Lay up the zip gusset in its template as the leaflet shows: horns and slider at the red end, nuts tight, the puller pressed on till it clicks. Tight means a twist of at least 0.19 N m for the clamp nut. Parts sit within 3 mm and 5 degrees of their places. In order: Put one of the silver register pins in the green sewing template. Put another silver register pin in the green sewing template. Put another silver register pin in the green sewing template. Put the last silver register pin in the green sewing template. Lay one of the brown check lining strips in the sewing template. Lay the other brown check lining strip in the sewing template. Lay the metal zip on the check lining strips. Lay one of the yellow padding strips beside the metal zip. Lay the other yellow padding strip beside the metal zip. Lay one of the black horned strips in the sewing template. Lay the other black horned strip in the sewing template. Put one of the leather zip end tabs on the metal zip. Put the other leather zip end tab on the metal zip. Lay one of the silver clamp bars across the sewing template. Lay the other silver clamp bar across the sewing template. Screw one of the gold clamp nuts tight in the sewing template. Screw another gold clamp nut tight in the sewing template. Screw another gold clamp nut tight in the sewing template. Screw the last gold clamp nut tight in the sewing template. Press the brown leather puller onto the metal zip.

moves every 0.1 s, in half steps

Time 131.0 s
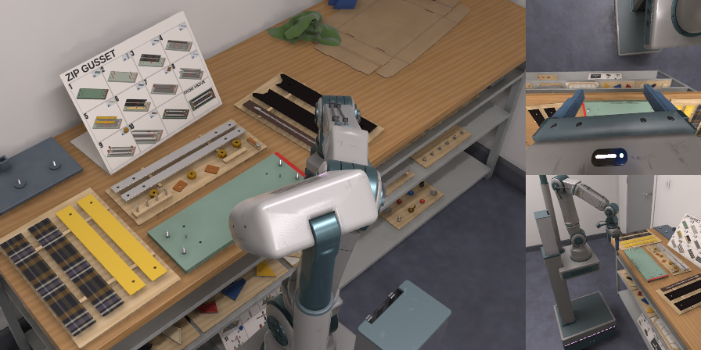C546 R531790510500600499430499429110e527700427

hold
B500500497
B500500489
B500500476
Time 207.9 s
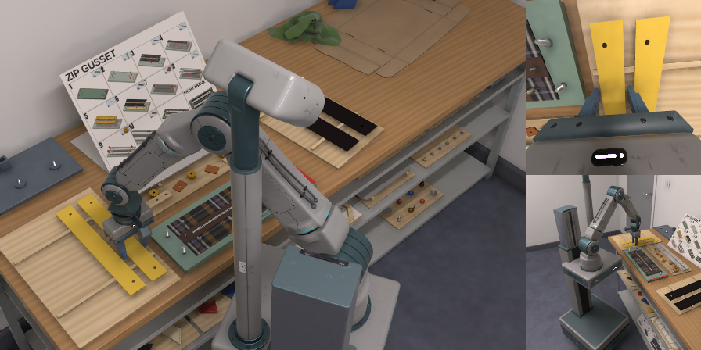C546 R417846513500600500425500433049e476723495

hold
R502500500500500500489
hold
hold
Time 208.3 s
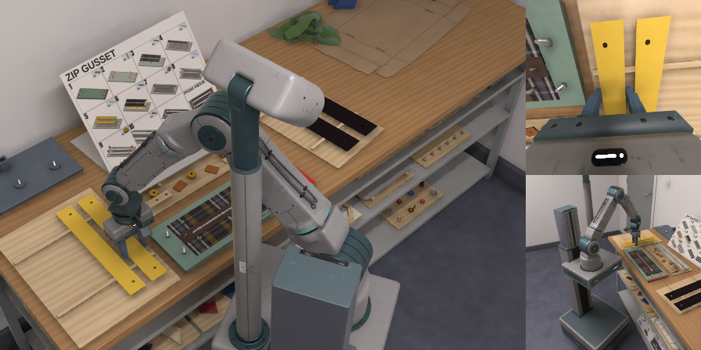C546 R418846513500600500425500433043e476723495

hold
R500500498500500500494
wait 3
R500484500
R502466500500502500500
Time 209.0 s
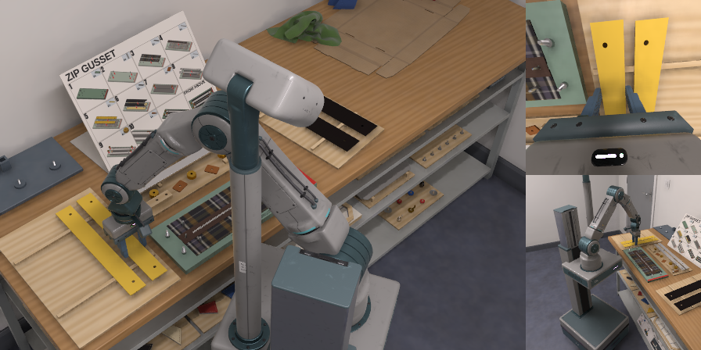C546 R417844513500600500425500433043e477723494

R505450503500504500500
R511442507500510500500
R524458518500528500500
R544482532500548500500
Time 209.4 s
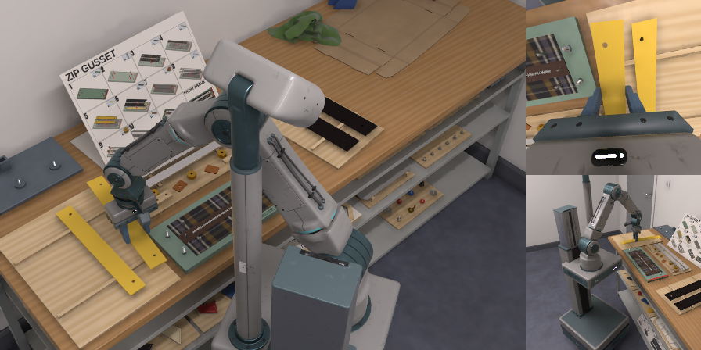C546 R422834516500600500416500446043e483717492

R561496546500566500500
R573498555500576500500e526482494
R580500559500580500500e525484498
R582500560500580500500e524486502
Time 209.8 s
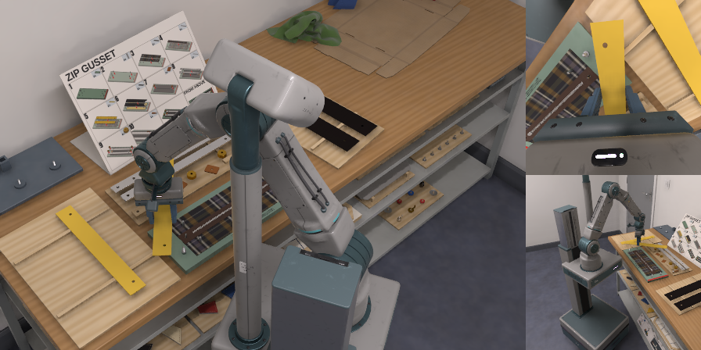C546 R437834528500600500400500501043e489714492

R581500562500582500500
R580500559500582500500
R575500556500578500500
R568502550500570500500
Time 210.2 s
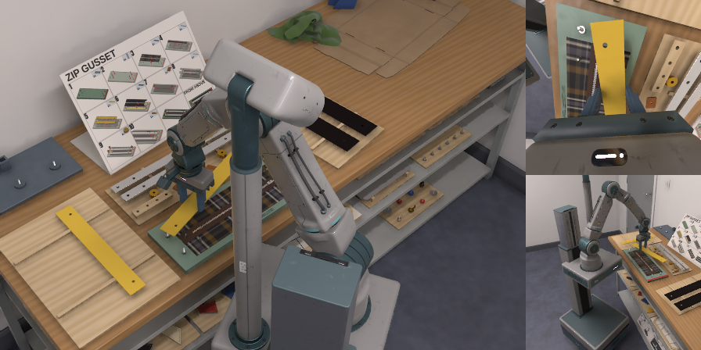C546 R452834539500600500415500552043e494712494

R550510537500554500500
R531518524500536500500
R516522512500518500500
R505522503
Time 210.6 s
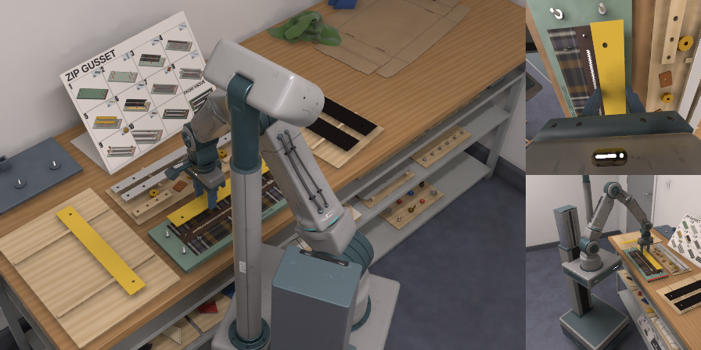C546 R460838546500600500434500576043e493713496

R502514500
hold
R500500498
hold
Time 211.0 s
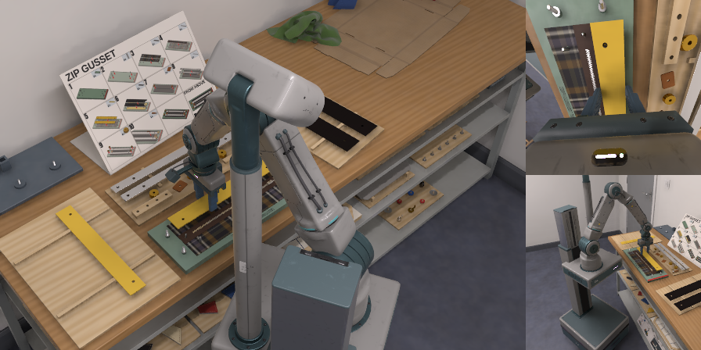C546 R460839545500600500434500575043e493713497

hold
hold
R500500500
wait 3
R500504500
R500506502
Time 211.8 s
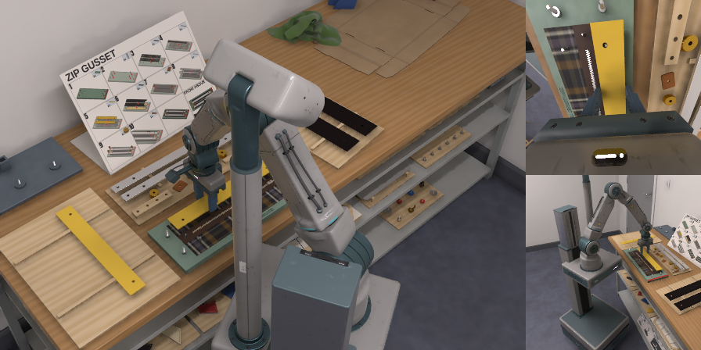C546 R460840545500600500434500575043e492713497

R500508502
R500510500
R500510498
R500508498
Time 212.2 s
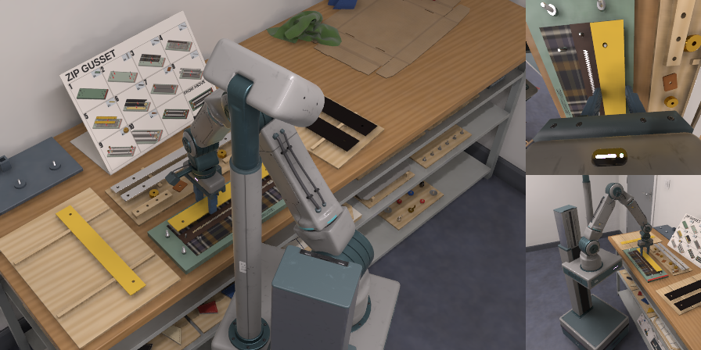C546 R460842545500600500434500575043e491714498

R502508500
R502510500
R500510500
R500508500
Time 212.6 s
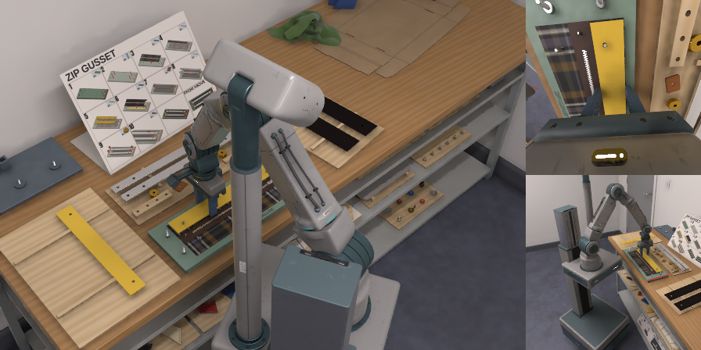C546 R460844546500600500434500575043e490715499

R500508500
R500508500
hold
hold
R500500500
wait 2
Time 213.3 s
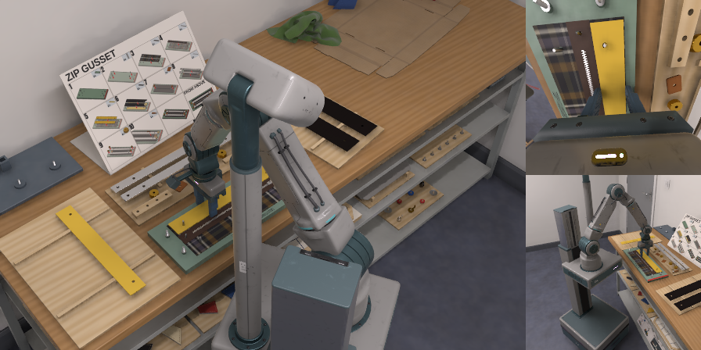C546 R460845546500600500434500575043e490716500

hold
R500500500500500500514
R500500500500500500504
hold
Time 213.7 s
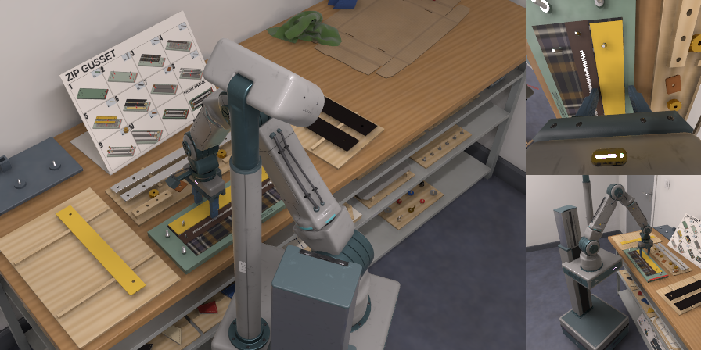C546 R460845546500600500434500575047e490716500

hold
hold
hold
R500484500
R500468498
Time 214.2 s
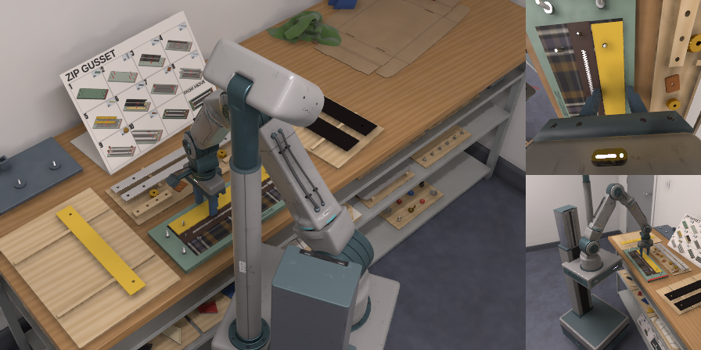C546 R460842546500600500434500575047e490715499

R495460495500496500500
R483462487500488500505
R458476469500470500500
R435490448500450500497
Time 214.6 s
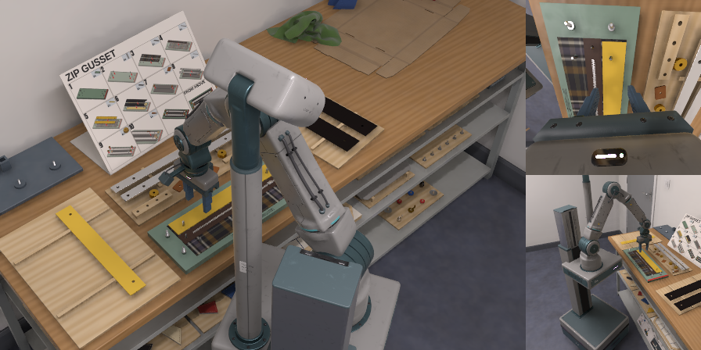C546 R454836540500600500423500563052e493712495

R417498438500434500500
R406500429500422500500
R403500426500416500500
R405500427500414500500
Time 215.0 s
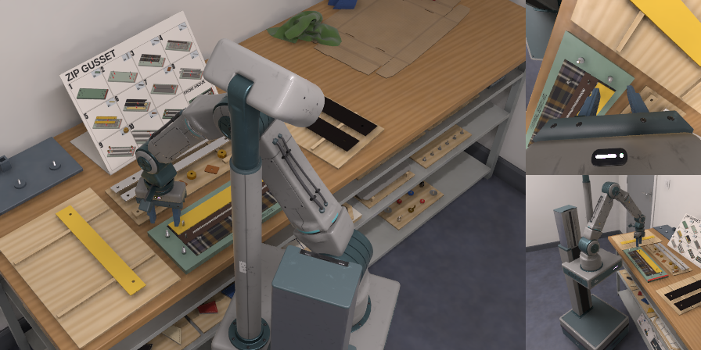C546 R436836527500600500401500517049e488714492

R405500427502416500500
R405500427502418500500
R407500427500422500500
R415500435500432500500
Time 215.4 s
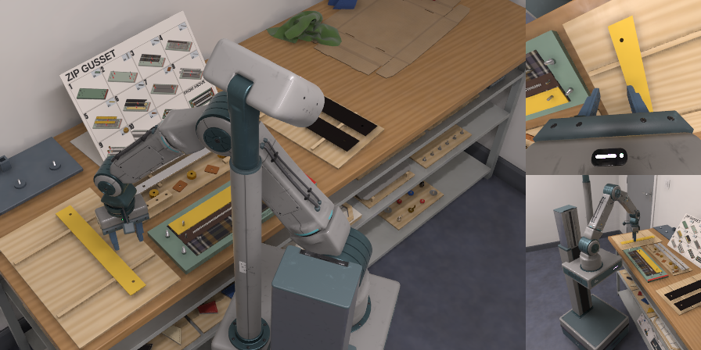C546 R413836509500600500414500450049e479719490

R438500451500452500500
R460502469500472500500
R483502485500486502500
R495502495
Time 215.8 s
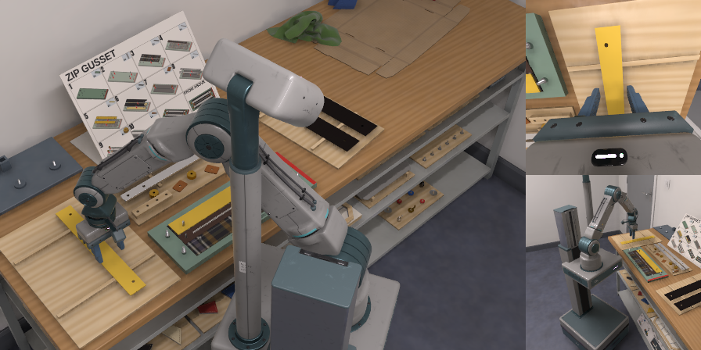C546 R406837503500600500425500433049e475723489

hold
hold
hold
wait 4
R502506500
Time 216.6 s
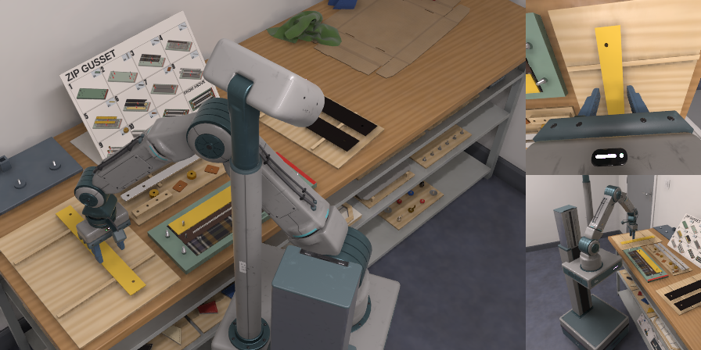C546 R406837503500600500425500434049e475723489

R502518500
R502532500
R500542498
R498536500
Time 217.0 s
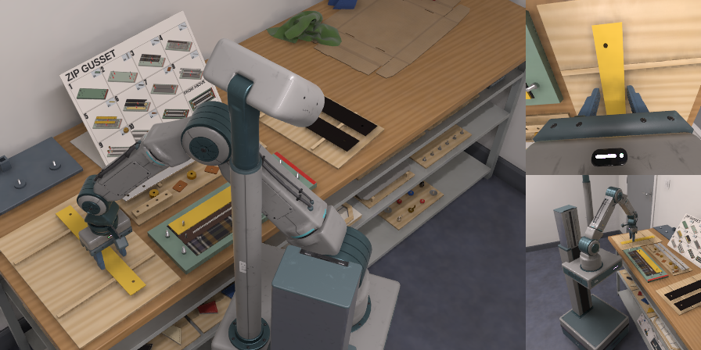C546 R406844503500600500425500434049e472726490

R500524500
hold
hold
R500500500500500500489
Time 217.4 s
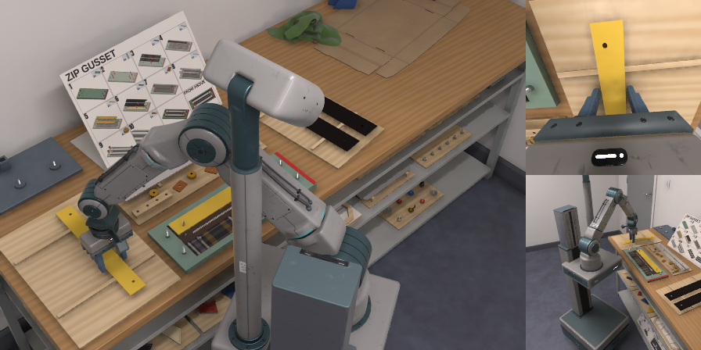C546 R406846503500600500425500434047e471727490

hold
hold
hold
R500500500500500500494
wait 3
R500482498
R502462500
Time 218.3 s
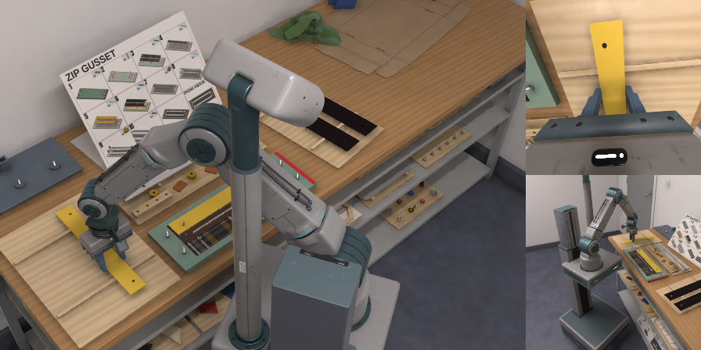C546 R406845503500600500425500434043e471727490

R509444504500496500500
R522442512500492500500
R551462525500482498500
R580484541500470498500
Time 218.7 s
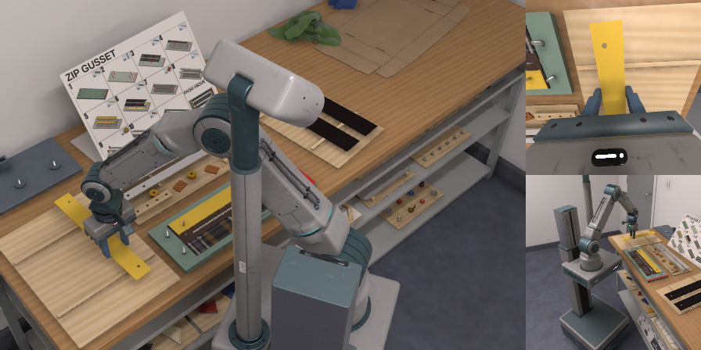C546 R412834506500600500430500428043e479720491

R598496552500458500500
R607500558500448500500
R611500559500442498500
R611500557500440498500
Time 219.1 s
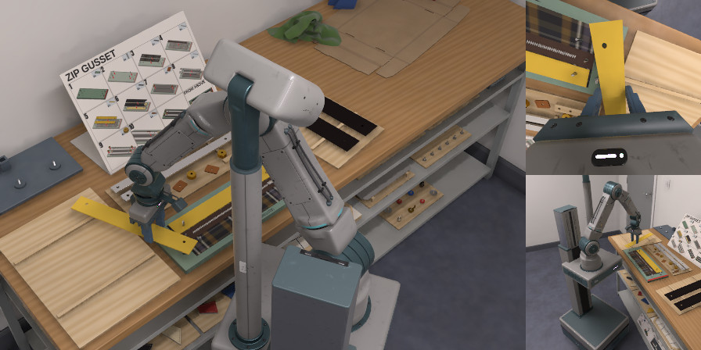C546 R434834518499600500461500408043e494713497

R611500557500438498500
R613500557500438498500
R613502559500438498500
R611502557500440498500
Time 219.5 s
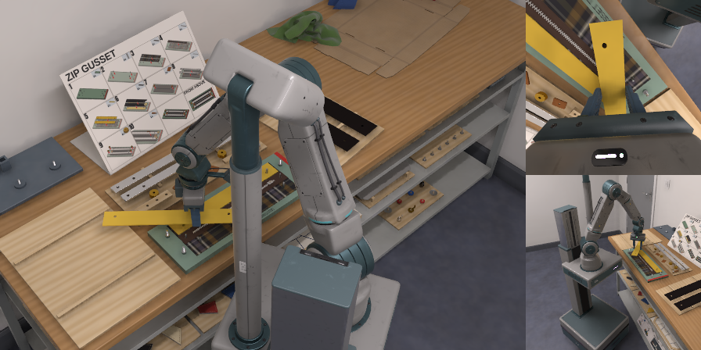C546 R458834531499600500507500400043e510708502

R611500557500440498500
R613500557500440498500e556490508
R611500557500444498500
R604500555500452498500
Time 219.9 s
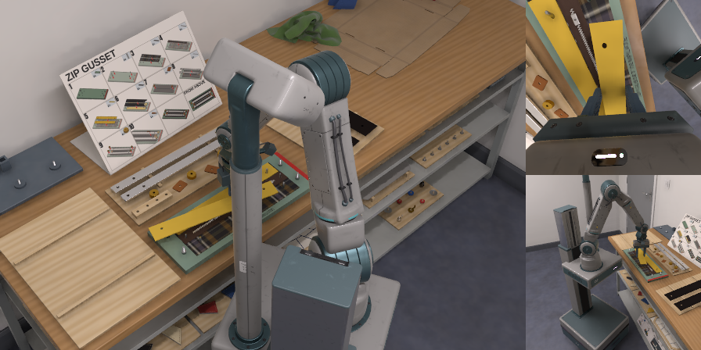C546 R483834544499600499549500413043e522706505

R584508544500464498500
R558516531500476498500
R529522516
R509524504502496500500
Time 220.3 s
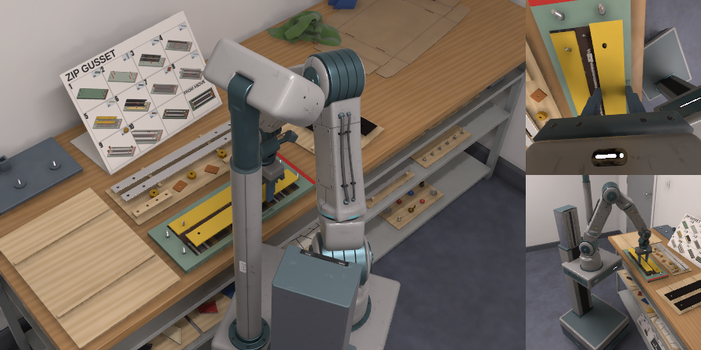C546 R496837551500600499565499424043e529707509

R502516500
R500506500
hold
hold
hold
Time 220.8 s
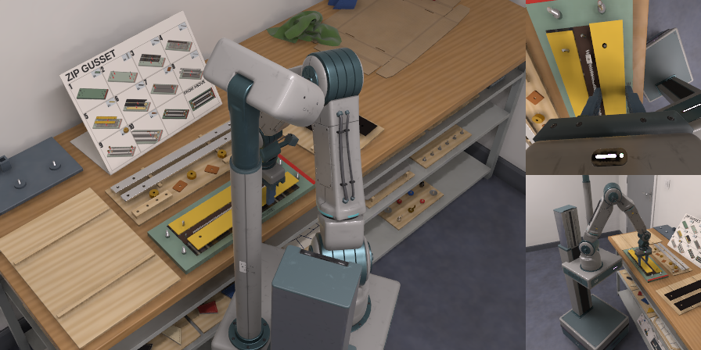C546 R496839551500600500565500424043e528708510

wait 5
R498502500
R498506500500502500500
R500510500
R500510498
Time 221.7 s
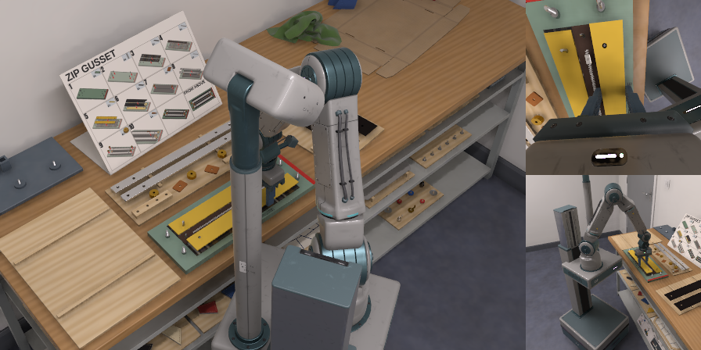C546 R496841551500600500565500424043e528709511

R500510498
R500510500
R500510500
R500508500
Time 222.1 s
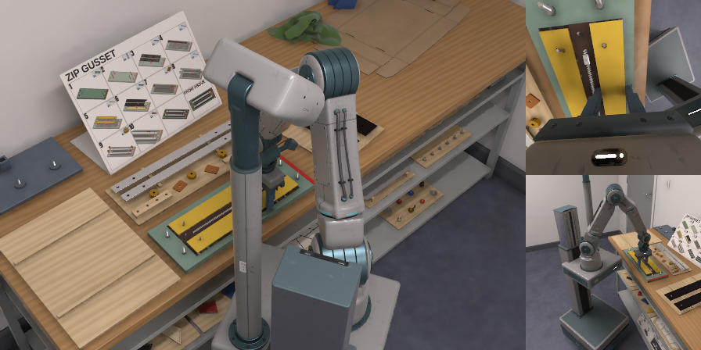C546 R496843551500600500565500424043e527710513

R500508500
R500510500
R500510500
R502508500500500498500
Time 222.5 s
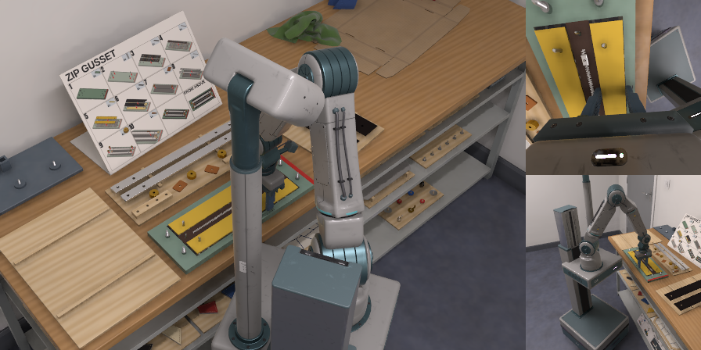C546 R496845551499600500565500424043e526711515

hold
hold
R500500500500500500500
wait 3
R500500500500500500514
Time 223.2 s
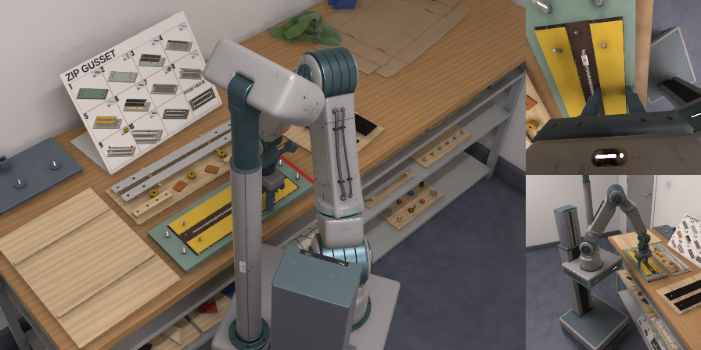C546 R496845551500600500565500424043e526711515

R500500500500500500504
hold
hold
hold
hold
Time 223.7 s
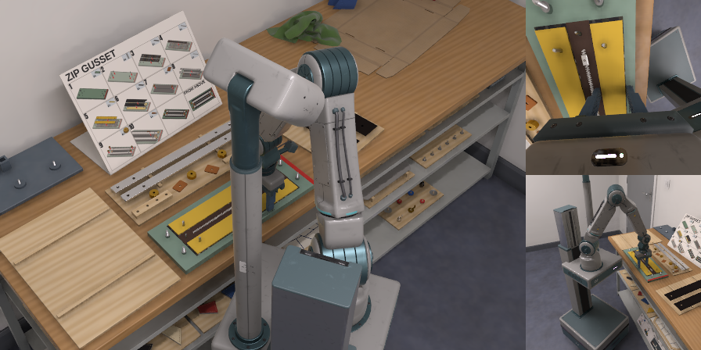C546 R496845551499600500565500424047e526711515

hold
R502484500
R502468500
R506458508500504498500
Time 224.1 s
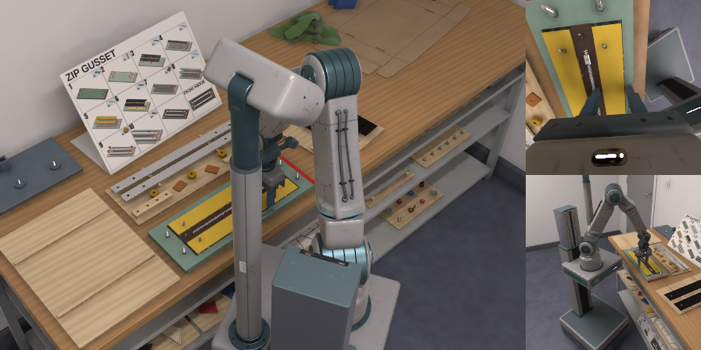C546 R496840551500600500565500424047e528709512

R514460520500510498517
R529476549500522500500
R547492576500534502500
R557500593498548501500
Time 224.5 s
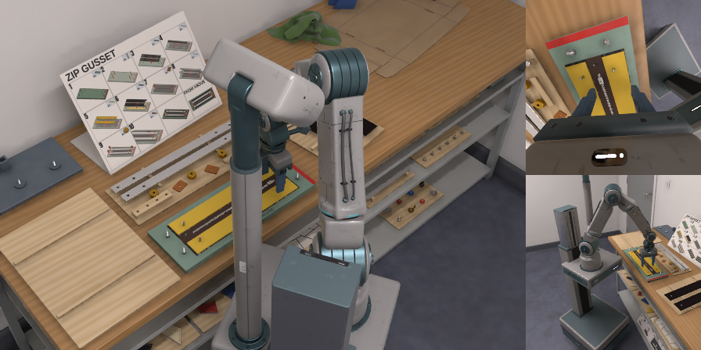C546 R503836564500600500548500412064e531709512

R563500601500560500500
R564500605500566500500
R564500605500568500500
R564500605502570500500
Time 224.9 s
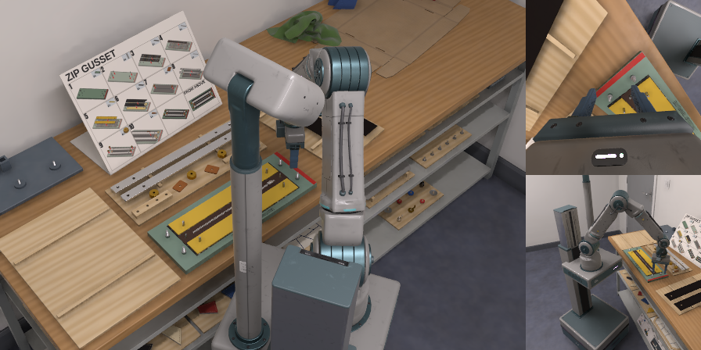C546 R517836587500600499499499400064e535716523

R564498605502570500500
R564498605502568500500
R564500605500566498500
R561500600500558498500
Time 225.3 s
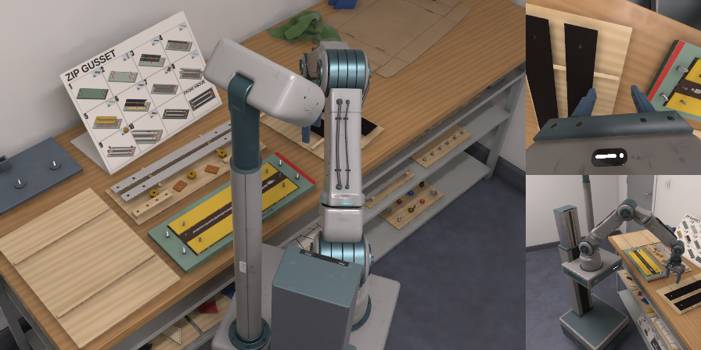C546 R531836610500600499450499413064e537726535

R557500593502546500500
R544502571502532500500
R526504544502520500500
R512504519
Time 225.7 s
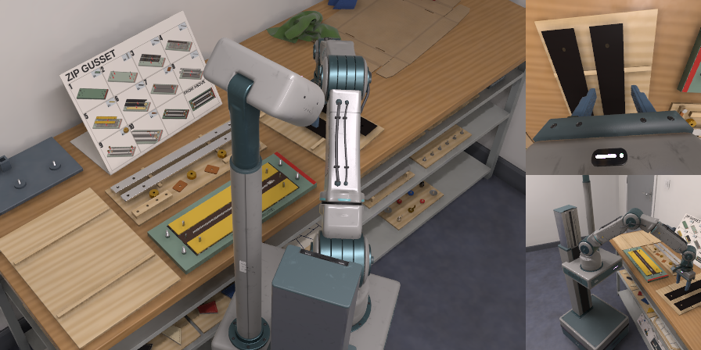C546 R539837623500600500433500426064e539737544

hold
hold
R500498500500500500500
hold
R500500500
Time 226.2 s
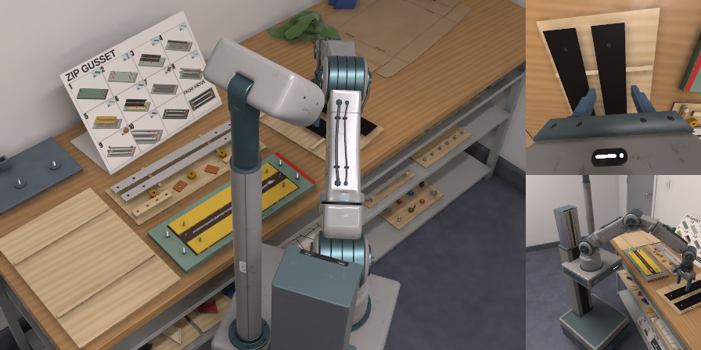C546 R539837624500600500432500426064e539737545

hold
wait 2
R500508500
R500520502
R500534502
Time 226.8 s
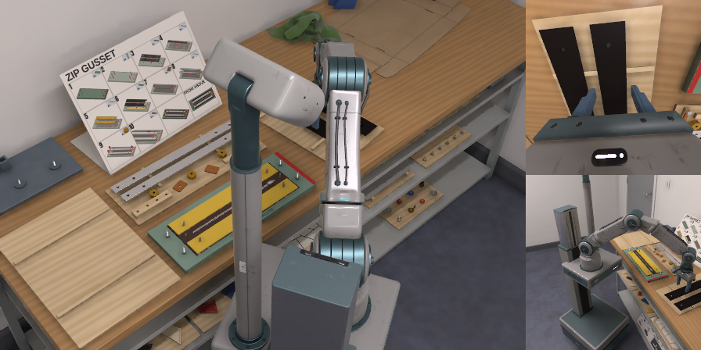C546 R539839624500600500433500426064e539738546

R500542500e490518514
R500538498e491516512
R500524500e498512508
R500512500
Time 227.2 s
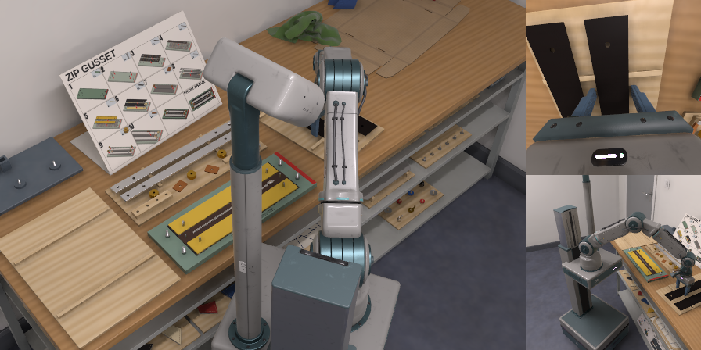C546 R539846624500600500432500426064e538742548

hold
hold
R500498500500500500489
hold
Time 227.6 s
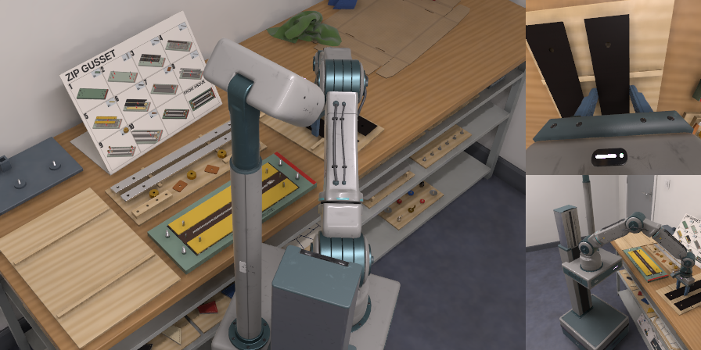C546 R539847624500600500432500426058e538742548

hold
hold
R500500500500500500494
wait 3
R500482500
R500464498
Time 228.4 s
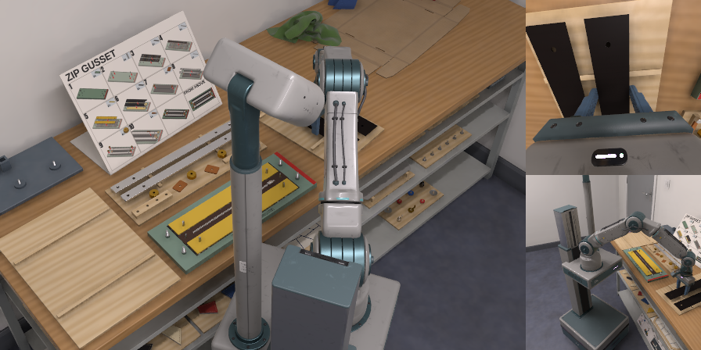C546 R539844624500600500432500426058e538741548

R496446493500504500500
R485440484500508500500
R464458464500516500500
R442484442500526500500
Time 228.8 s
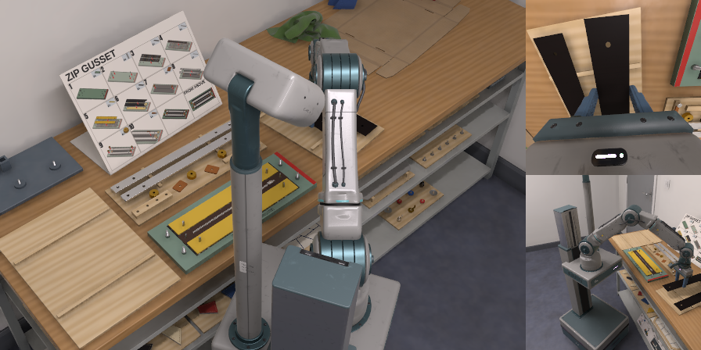C546 R534835618500600500426500433058e536733542

R425496428500538500500
R416498417500548500500
R412500414500554502500
R412500414500558502500
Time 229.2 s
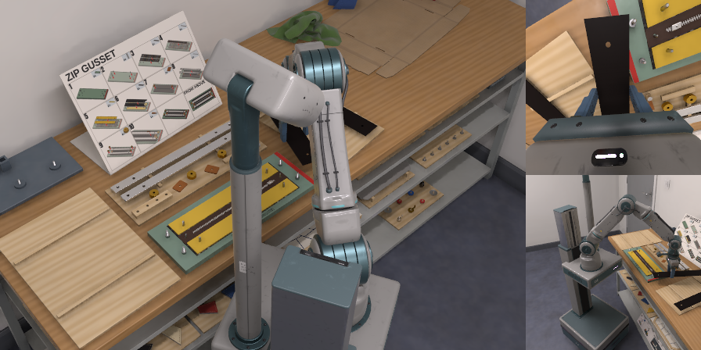C546 R515834600500600501406500465058e525723531

R414500414498558501500
R412500414498558501500
R412500414500558502500
R414500414500558500500
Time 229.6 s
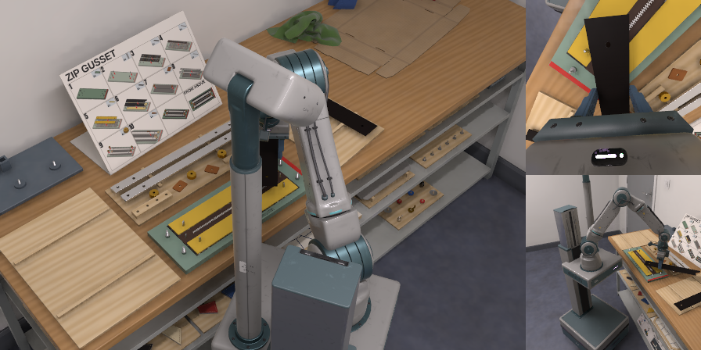C546 R497834581500600500400500509058e513716519

R414500414500558500500
R412500414500558502500
R412500414500558502500e453488443
R414500414500558502500e453490443
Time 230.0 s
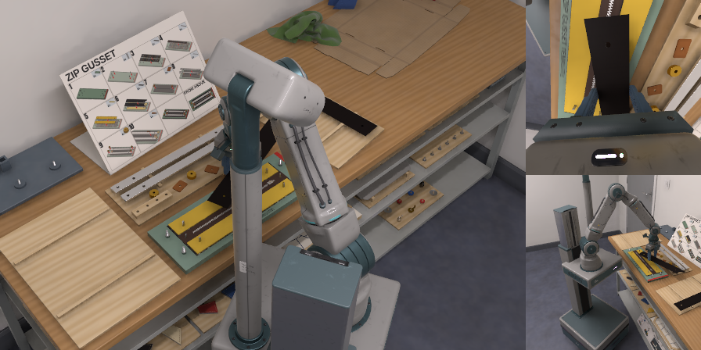C546 R478834562500600500414500551058e503712506

R414500416500552502500
R421502420498542501500
R438508437498530501500
R457516456500520500500
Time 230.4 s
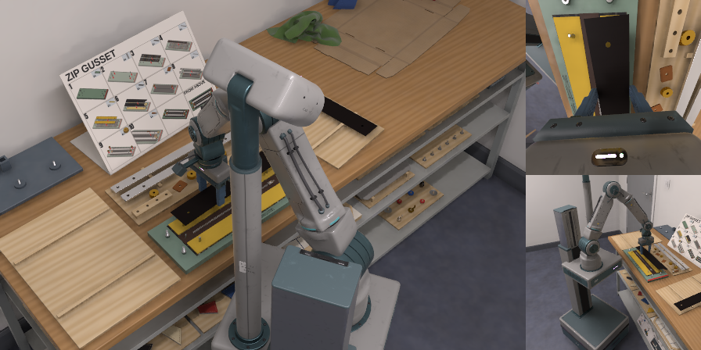C546 R463835546500600500432500573058e495711496

R479522478500510500500
R491524494
R500516500
hold
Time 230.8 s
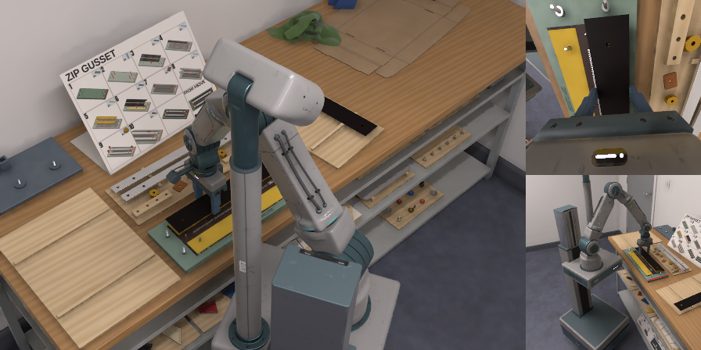C546 R461840545500600500434500575058e492713496

R500500500
hold
hold
R500498500500502500500
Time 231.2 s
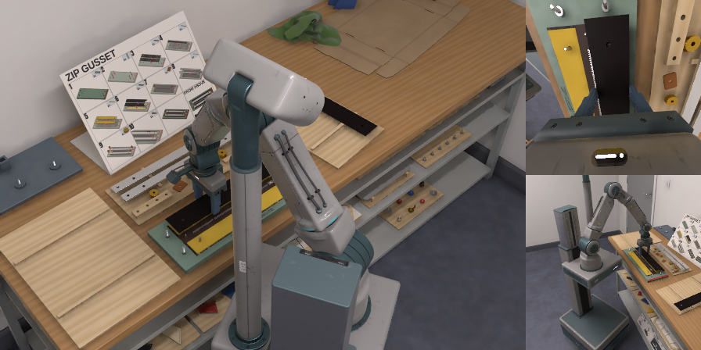C546 R461840545500600500434500575058e492713497

hold
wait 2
R502502500
R502504500
R502506500500502500500
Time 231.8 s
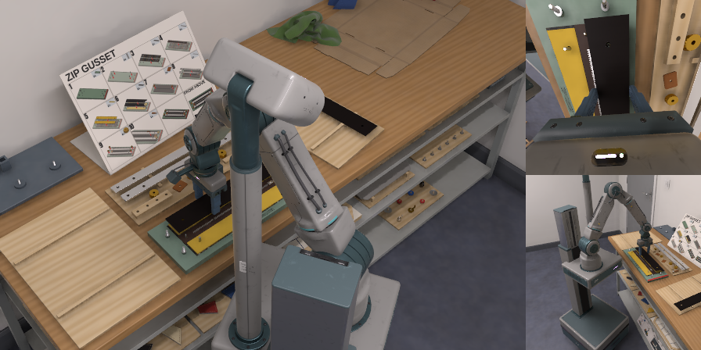C546 R461840545500600500434500575058e492713497

R500508500
R500510500
R500510500
R500510500
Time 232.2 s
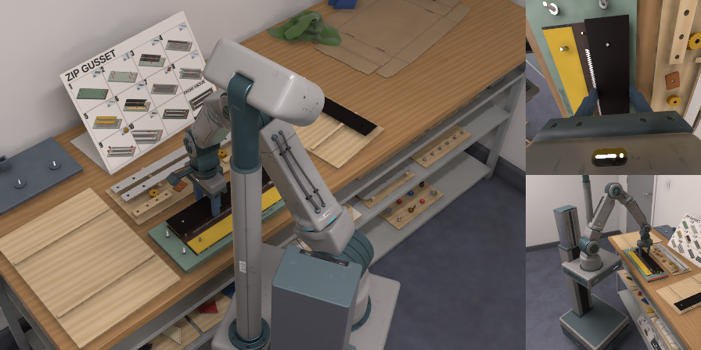C546 R461842545501600500435500576058e490714497

R500508500
R500510500
R500510498
R500508498
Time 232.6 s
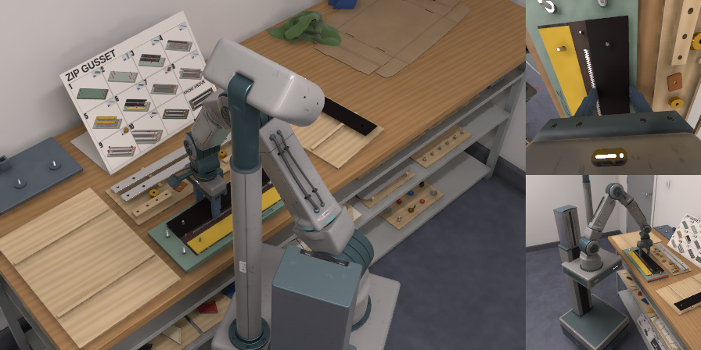C546 R461843545500600500435500576058e490715498

R500500500
hold
hold
hold
